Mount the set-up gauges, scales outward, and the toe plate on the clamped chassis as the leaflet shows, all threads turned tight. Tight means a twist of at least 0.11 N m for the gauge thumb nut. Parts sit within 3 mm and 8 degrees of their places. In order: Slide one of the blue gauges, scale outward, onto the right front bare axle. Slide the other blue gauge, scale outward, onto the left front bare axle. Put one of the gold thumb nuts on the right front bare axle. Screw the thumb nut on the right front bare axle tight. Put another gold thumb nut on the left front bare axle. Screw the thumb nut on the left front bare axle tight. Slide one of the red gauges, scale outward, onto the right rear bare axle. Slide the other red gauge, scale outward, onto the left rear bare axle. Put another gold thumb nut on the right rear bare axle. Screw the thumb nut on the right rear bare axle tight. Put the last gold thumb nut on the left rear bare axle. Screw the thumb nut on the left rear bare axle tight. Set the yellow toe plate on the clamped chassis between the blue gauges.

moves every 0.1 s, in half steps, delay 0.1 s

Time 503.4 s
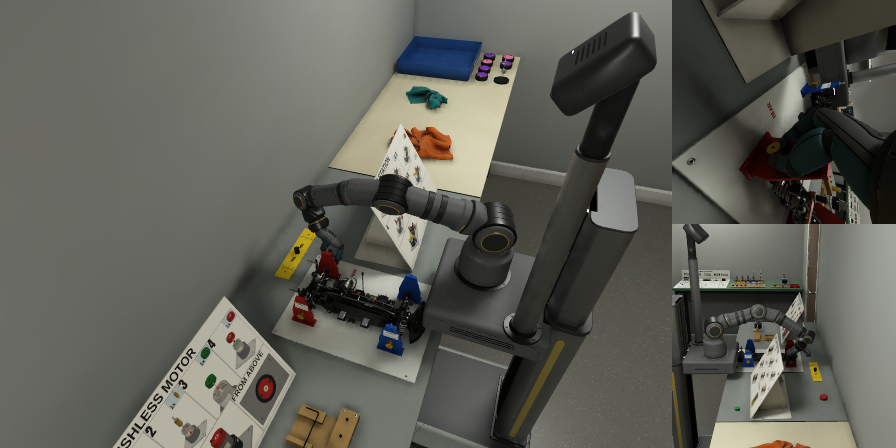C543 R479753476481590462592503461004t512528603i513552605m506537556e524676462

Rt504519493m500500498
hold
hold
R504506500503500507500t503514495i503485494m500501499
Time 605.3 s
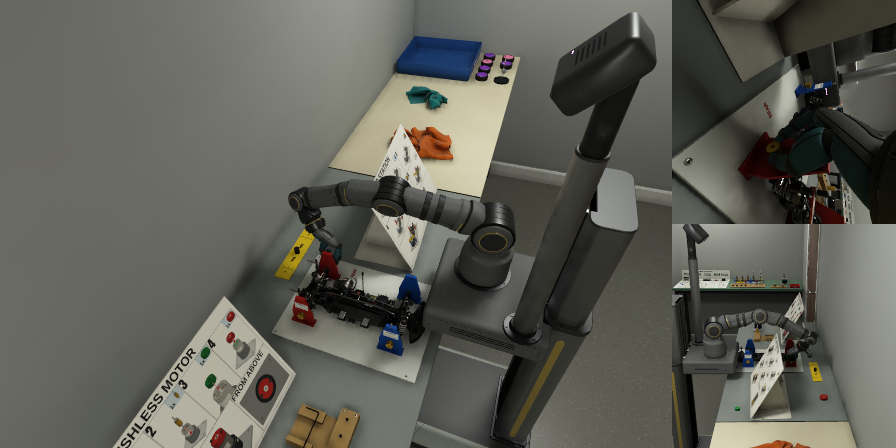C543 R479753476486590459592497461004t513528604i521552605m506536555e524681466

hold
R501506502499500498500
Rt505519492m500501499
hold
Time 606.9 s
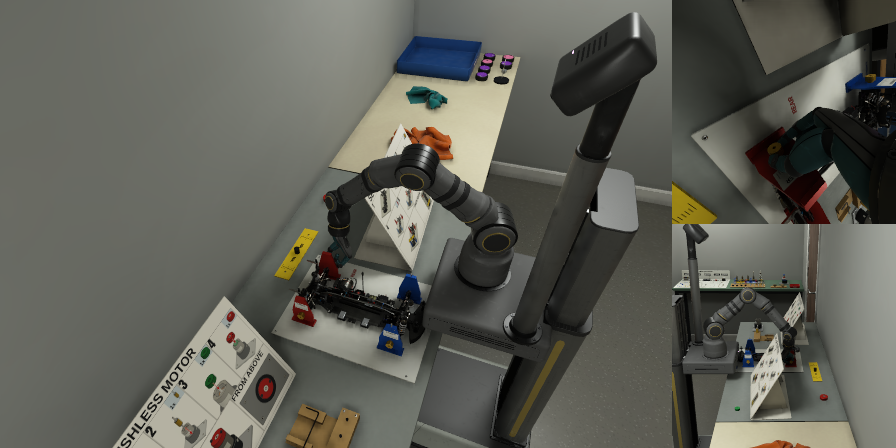C543 R480754476441578478579551467005t512527604i513552604m505536557e535654457

R492496506468500422500t503521492
R491498504469500424500m500500498
R491500504474500435500t502520492m500500498
R496502502485500463500t501510497i501492497m500500499
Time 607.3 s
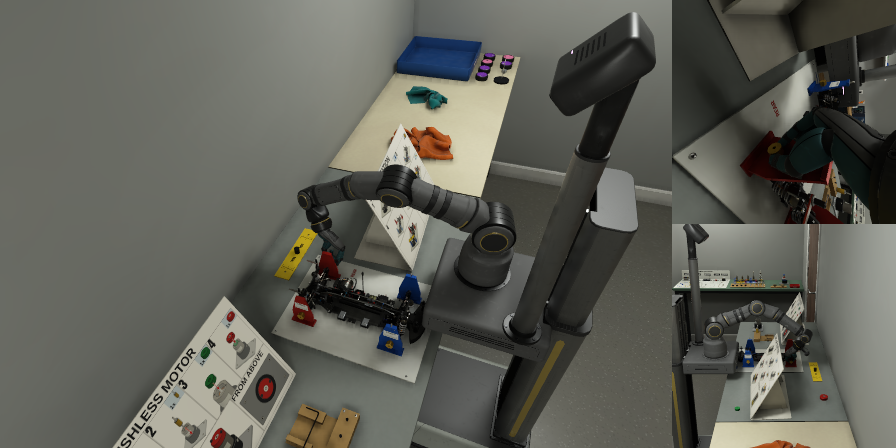C543 R479754476479590463592506461004t511528604i513552604m505536554e525676465

R500502500497500493500t500499500i500499500m500500501
R505500497508500523500i500501500
R510500498520500546500t501498500i500501500
R512502497525500563500i500502500e544372444
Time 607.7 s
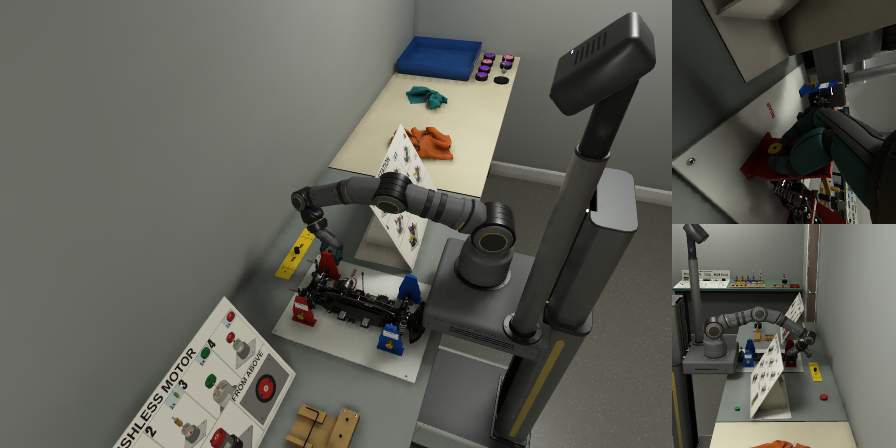C543 R479754476473590465591513462008t511525604i513554605m505536555e526672463

R512502497530500572500t501499500i500503500m500500503
R512502497529500566500t502508499i501494499m500500506
R511502499525502552500t502516496i502485496m500500503
R507502501509502520500t502516495i502485495m500501498
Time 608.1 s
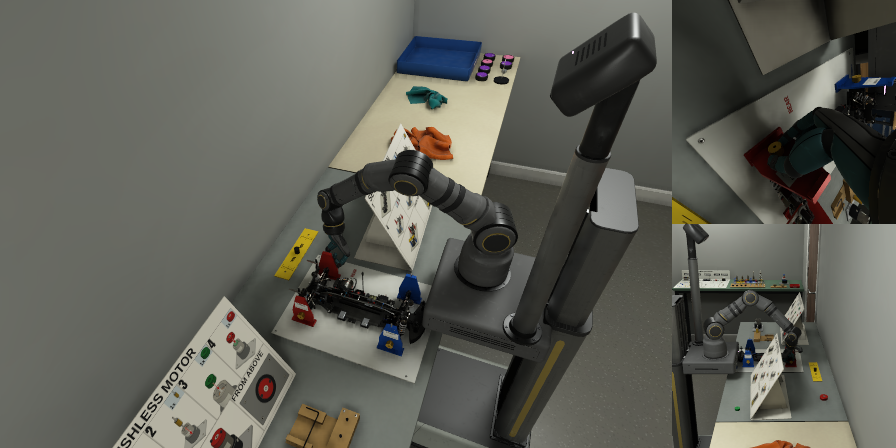C543 R480754476441578478580551466006t513526604i513554604m505536559e534656457

R502498504494500483500t501516494i502486495m500500497
R496496506479500450500t502517494m500500497
R494496507471500430500t502518493i503485495m500500497
R492498506468500422500t503520492i503482493
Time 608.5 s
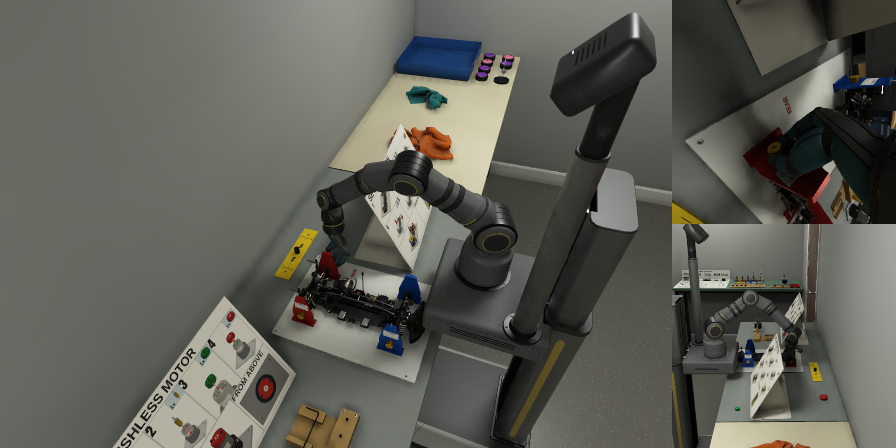C543 R480754476450583474584540464005t512527604i513553604m505537556e534656457

R492500506471500430500m500500498
R494502505480500448500t502513496i502488496
R501502502492500479500t501503499i501497499m500500501
R504502500503500512500t500499500i500501500
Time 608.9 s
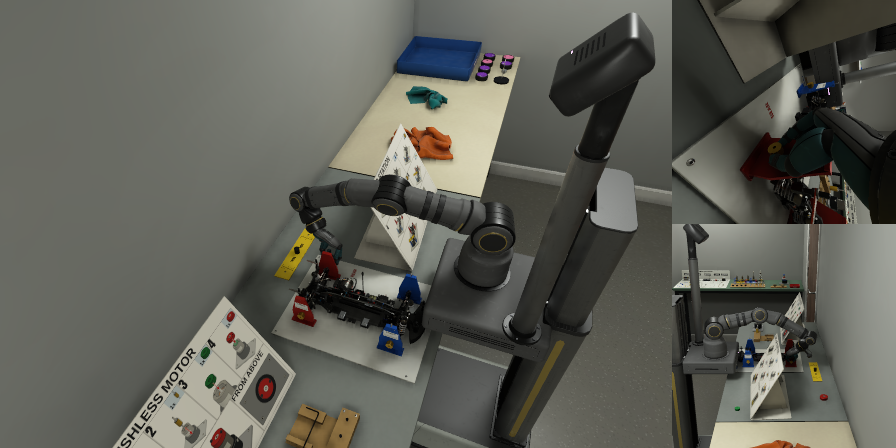C543 R479754476485591461592499461005t512527604i513553605m506537554e524680466

R510500498514500540500t500499500i500501500
R512500497523500558500t501499500i501502500
R512500497528500569500t501498500i501502500
R512502497531500570500t501500501i499499501m500500507
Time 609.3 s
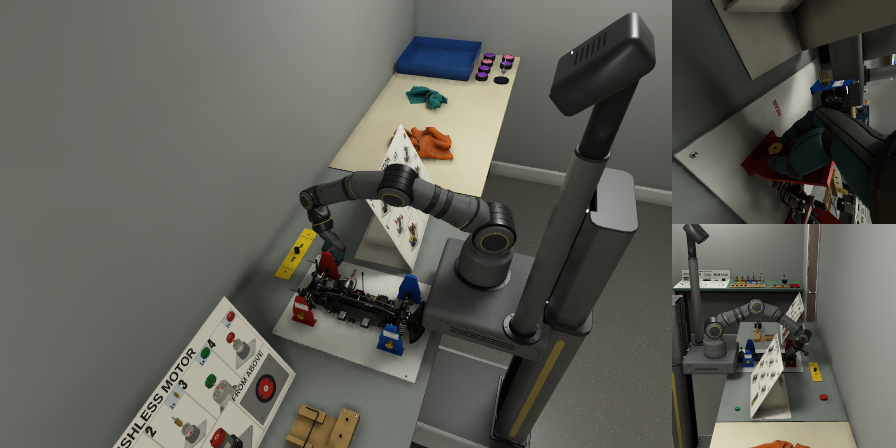C543 R479754476458586471588531463010t512524604i514555605m506537555e530663459

R511504499526500559500t501499501
R508502498517500536500i499497500
R504500503502500499500t501507498i501494498
R497496504486500465500t501517495i502486495m500500499
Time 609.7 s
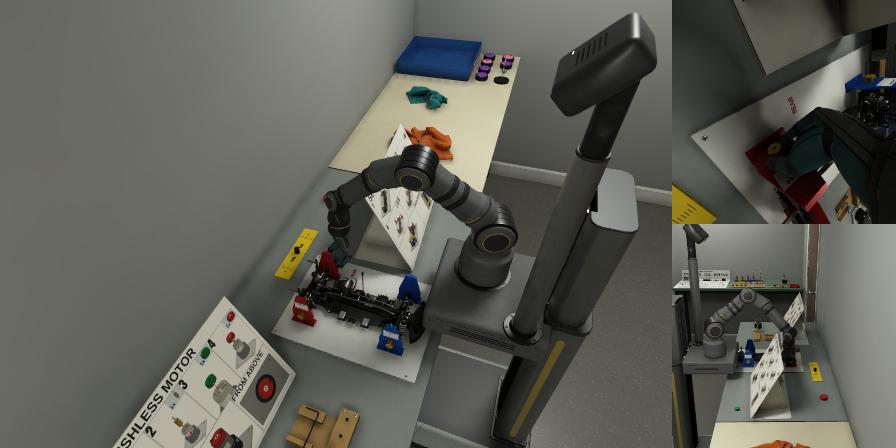C543 R480754476436574480576556468009t513524605i513554605m506537562e537652456

R492496506474500435500t502524491i504480492m500500497
R490496507468500422500t502523491i504479491
R492500506469500426500m500500497
R492502506475500439500t502518494i501481493
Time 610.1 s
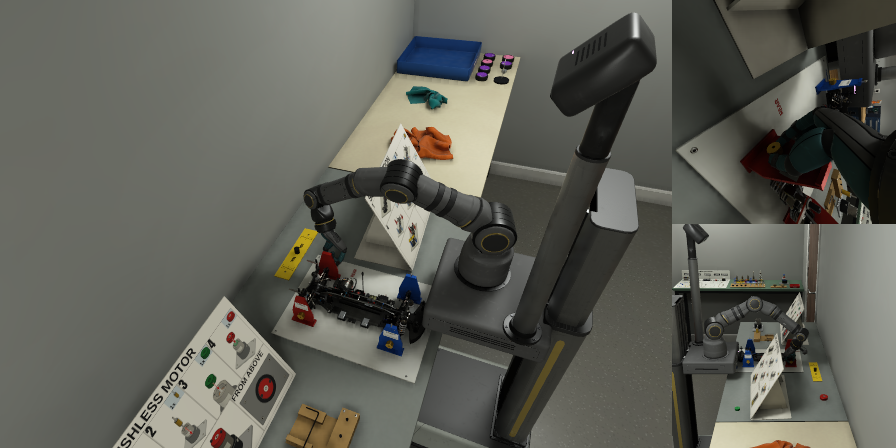C543 R479754476472589465591514462004t512528604i513552605m506537559e526671463

R496502502486500467500t501508498i502492498m499500500
R502502499499500498500t501500500i502500500m500500502
R507502497512500530500t501499500i502501500
R512502497521500550500t501498500i501501500
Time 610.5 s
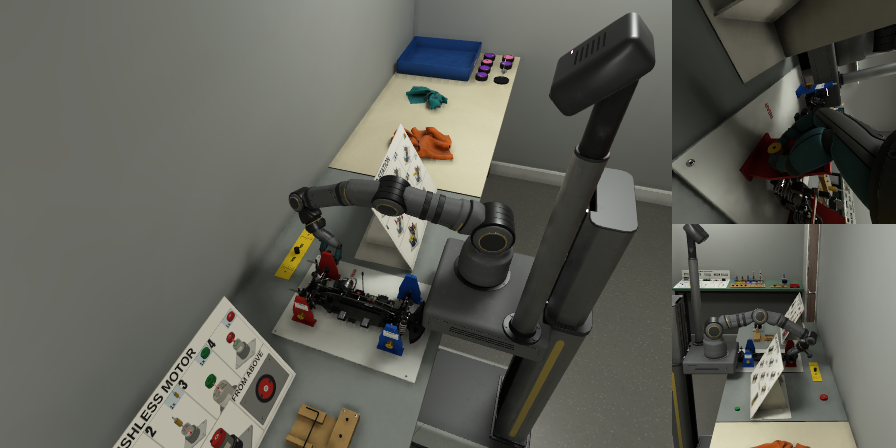C543 R479754476482590461592502461007t512526604i514554605m505537559e524681466

R512502497526500565500t500498500i501502500
R512502497529500570500t501500500i499501500m500500503
R512502497528500564500t500502500i498499500
R511502499523500549500t501511497i499490497m499500500
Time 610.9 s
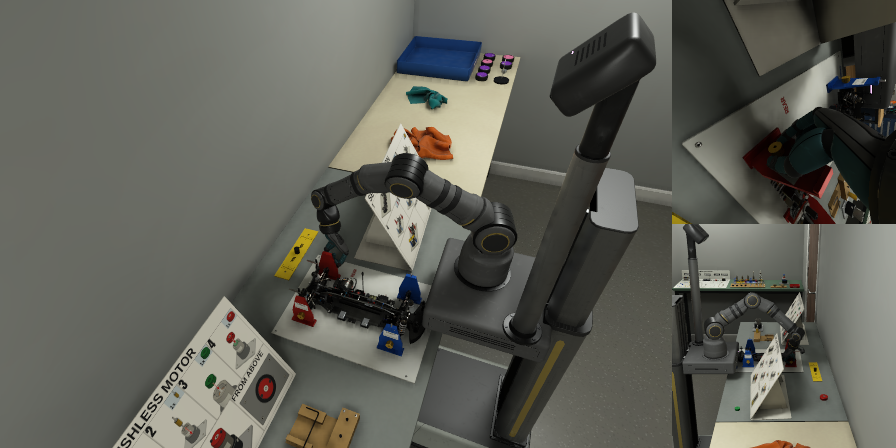C543 R480754476447581475583543465009t513525604i514556605m506537561e532659459

R505502502507500514500t502518494i502483494m500500497
R502498504492500477500t502520493i503483494
R496496506476502445500t502521492i503482493m500500497
R493496508469500424500t502521492m500500497
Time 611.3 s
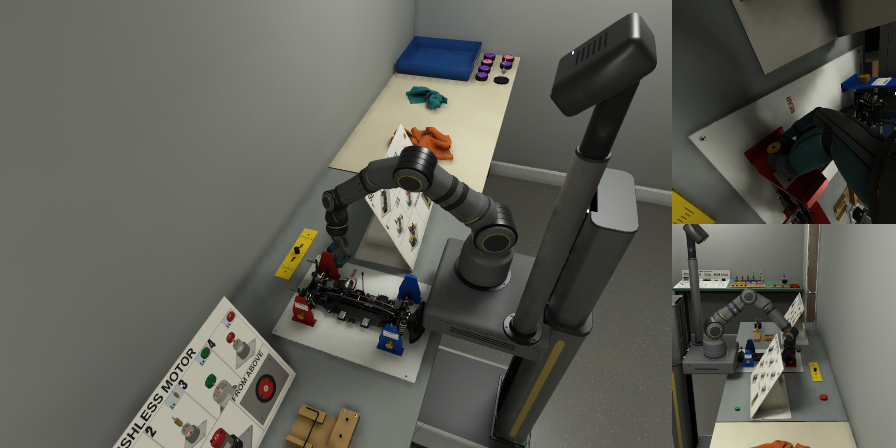C543 R480754475443579477581549466005t513527604i515552605m505537559e536653457

R493498508470500421500
R492500506474500431500m500500497
R495502504483500455500t502511496i500489496m500500499
R501502502493500486500t500501500i500499500m500500501
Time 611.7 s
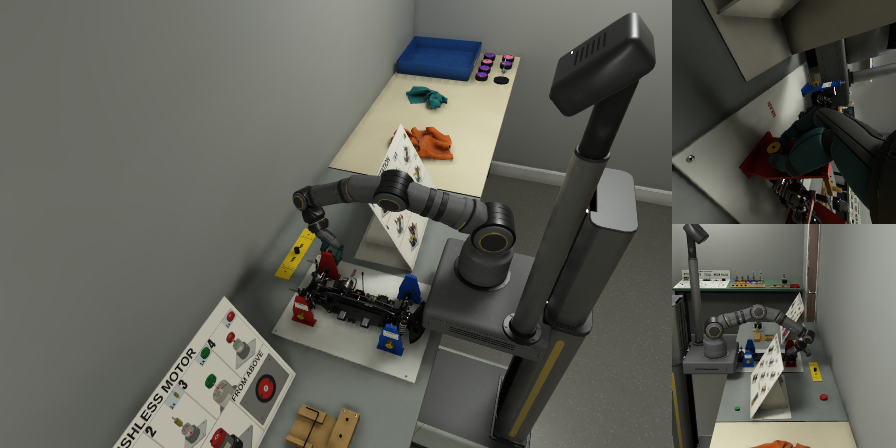C543 R479754476481591462592504461005t512528604i515553605m505537556e525675464

R504502500506500517500t500499500i500501500
R510502498516500543500t501499500i501501500
R512502497524500560500t501498500i501501500
R514502496529500570500t501498500i501502500e556372445
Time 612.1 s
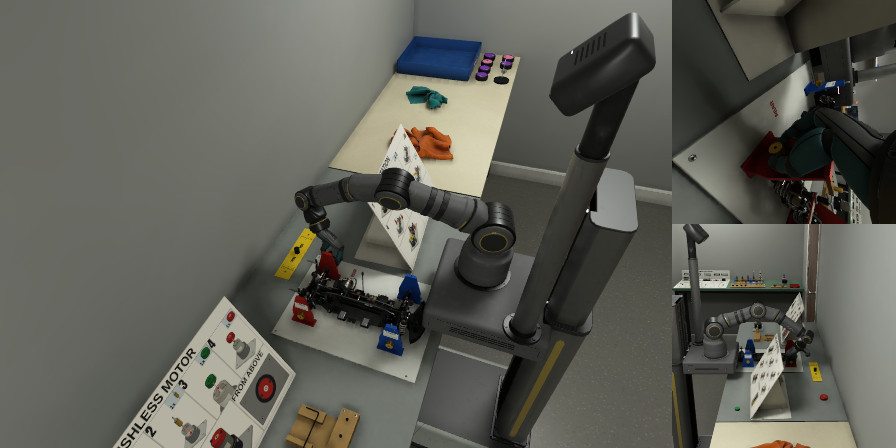C543 R479754476470589466591516462008t512525604i514555605m505537557e526673464

R512502497530500568500t501507499i499495499m500500505e559394457
R511502499526500556500t502516496i500486496m500500502
R507502501514500529500t502519494i501483494m500500499
R504498503498500490500t501516495i501486495
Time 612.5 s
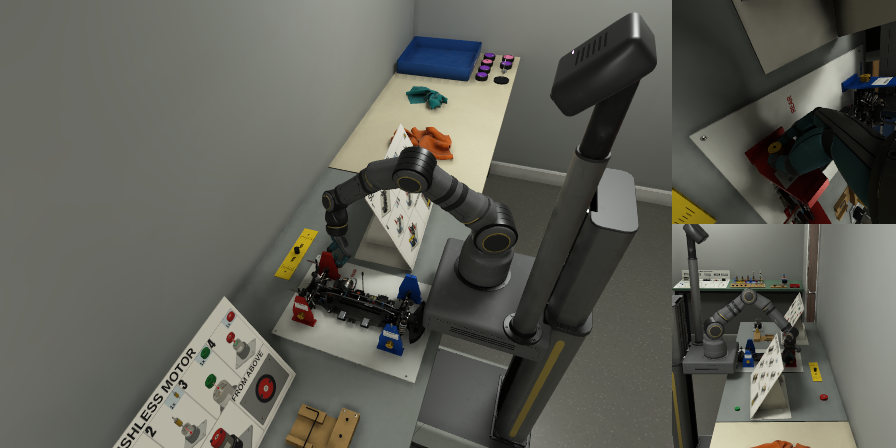C543 R480754476437575479577555468006t513527604i514553605m505537560e536653456

R500496504481500456500t502517493i502484494m500500497
R494496507472500431500t502519493i503483494m500500497
R492496506468500422500t502521492i503482493
R490500507472500427500t503522491i503481492m500500498
